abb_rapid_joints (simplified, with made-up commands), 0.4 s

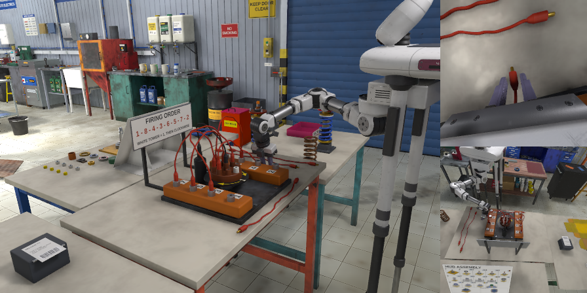R joints 28 98 -101 110 89 -95 -13, 668 137 35, 3 -31 -95, -100 -7 -1, 28. Torso joints 621. Base. Camera -292 1429 662, 67 -68 -31, -72 -69 -4
MoveAbsJ [27.7,97.8,-100.7,109.9,89.5,-95.2,-12.7], v10, fine, tool0;
g_MoveTo 27.6;
Set_torso [621.0];
Set_base [0.0,0.0,0.0];

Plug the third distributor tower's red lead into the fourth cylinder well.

MoveAbsJ [27.8,96.9,-101.6,109.8,88.2,-94.6,-12.6], v30, fine, tool0;
Set_base [0.0,0.1,0.0];
